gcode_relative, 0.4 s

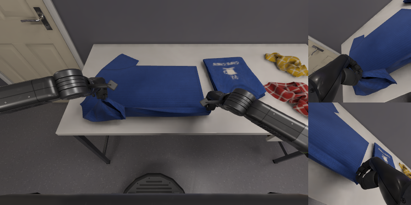R 434 -259 901, 0 0 -100, 100 0 0, 0, tips 17 45 121, 21 59 125, 4 58 125, -12 52 122, -28 54 109. L 429 211 991, 0 0 -100, -100 -3 0, 0, tips 13 -48 121, 18 -58 126, 4 -56 125, -12 -51 122, -28 -53 109. Base. Head 0 54. Camera 64 0 1468, 58 0 -81, 0 -100 0

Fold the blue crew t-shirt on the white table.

T1 G91 G1 X22.0 Y0.7 Z-2.0
T2 G91 G1 X56.8 Y0.6 Z-6.1 A0.1 B0.2 C-4.5 S0.0
